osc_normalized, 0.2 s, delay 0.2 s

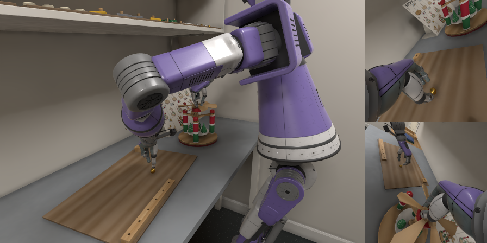R 400 -187 205, 1 -1 -100, 62 79 -1, 1, tips 15 35 124, 16 57 125, 7 45 62, -10 42 56. L 402 212 60, 0 0 -100, -81 58 0, 32, tips 15 -23 124, 24 -70 125, 6 -70 125, -10 -40 66. Base. Camera -139 780 501, 53 -78 -33, -84 -55 -4

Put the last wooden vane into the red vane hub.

[0.000, 0.000, 0.000, 0.000, 0.000, 0.000, 1.00, 0.000, 0.000, 0.000, 0.000, 0.000, 0.000, 0.000, 0.000, 0.000, 0.000, 0.000, 0.000, -0.003, -0.001, -0.102, 0.000, 0.000, 0.000, 0.35, 0.000, 0.000, 0.000, 0.000, 0.000, 0.000, 0.000, 0.000, 0.000, 0.000, 0.000, 0.000, 0.000, 0.000, 0.000]
